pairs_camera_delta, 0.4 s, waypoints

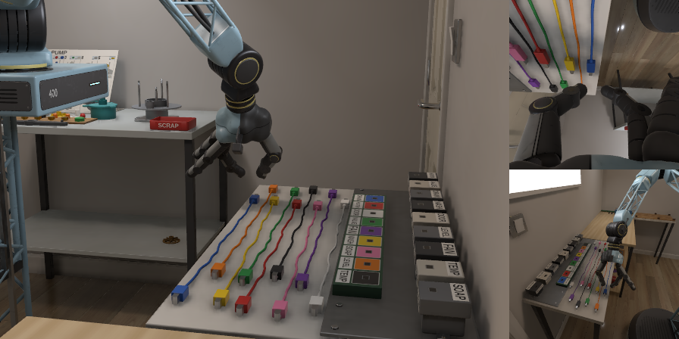R -10 -1 1431, 10 74 67, -98 -4 19, 24, tips 0 -25 176, 30 123 158, 0 22 178, -30 123 158. Base. Camera 394, 0 -97 -22

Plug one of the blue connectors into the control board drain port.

position x=+2 y=+28 z=+5 rotation rx=+0.0 ry=+0.2 rz=+0.0 thumb thumb_x=+0 thumb_y=-1 thumb_z=+0 index index_x=+0 index_y=+2 index_z=-2 middle middle_x=+0 middle_y=+0 middle_z=+0 ring ring_x=+0 ring_y=+2 ring_z=-2
